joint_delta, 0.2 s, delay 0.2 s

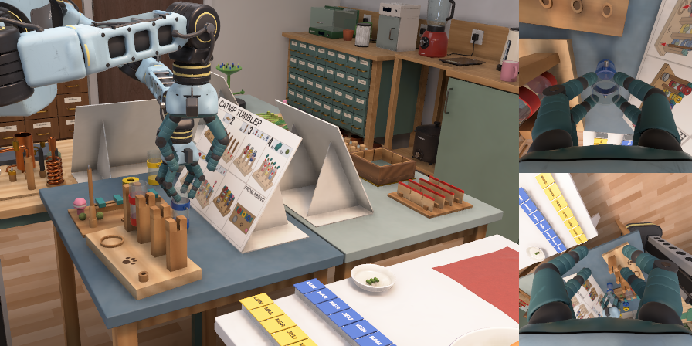R joints 101 80 -93 118 96 -96 -140, 403 -339 330, 0 1 -100, -100 4 0, 45, tips 18 -31 131, 19 30 131, -19 31 131, -19 -30 131. L joints 59 27 -88 102 -120 84 103, 392 49 105, 0 0 -100, 89 46 0, 21, tips 19 18 130, 19 -18 130, -19 -18 130, -19 19 130. Torso joints 795. Base. Camera 361 -1252 661, 16 92 -36, 99 -16 4

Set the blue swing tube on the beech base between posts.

R500499500498500500499501t500499501i500500500m500500500r500500500 L581411565479581606531485t499489496i500518493m500518493r500481493 B500500500
